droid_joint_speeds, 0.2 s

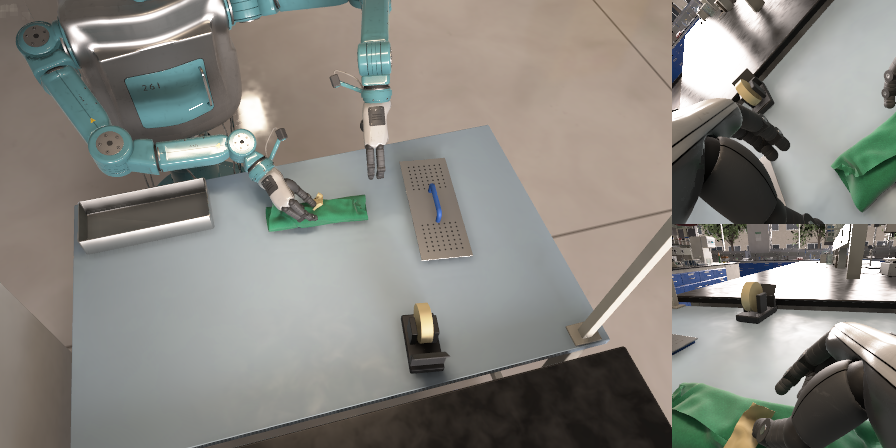R joints 82 -9 -92 72 9 -60 132, 600 211 861, 32 64 -69, 94 -28 17, 18, tips 17 22 124, 15 67 125, 7 44 74. L joints 130 65 -115 93 94 -53 12, 597 360 973, 0 0 -100, -96 28 0, 72, tips 15 -3 124, 22 -90 126, 4 -91 126. Torso joints 209. Base. Camera 1350 -39 1935, -53 22 -82, 39 92 -1

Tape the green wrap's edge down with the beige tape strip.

[0.03, 0.02, 0.04, -0.03, 0.05, 0.04, -0.06, 0.79, -0.006, 0.007, 0.003, 0.000, 0.000, 0.000, 0.000, 0.000, 0.000, 0.00, 0.00, 0.00, -0.01, 0.00, 0.00, 0.00, 0.24, 0.000, 0.000, 0.000, 0.000, 0.000, 0.000, 0.000, 0.000, 0.000, 0.000, 0.000, 0.000, 0.00]
